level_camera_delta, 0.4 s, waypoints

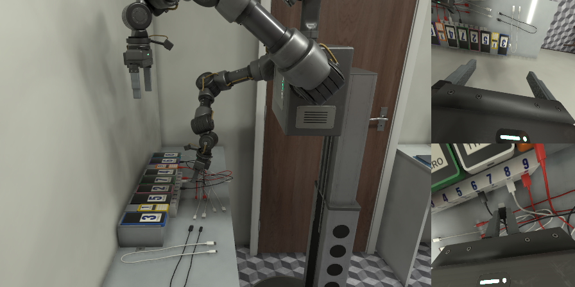R -102 644 1276, -34 94 4, 11 -1 99, 15. L -221 163 919, 0 100 0, -6 0 -100, 110. Base. Camera 1502, 0 34 94, 100 0 0

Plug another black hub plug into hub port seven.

R468518500500485500493 L500500499 B500500500
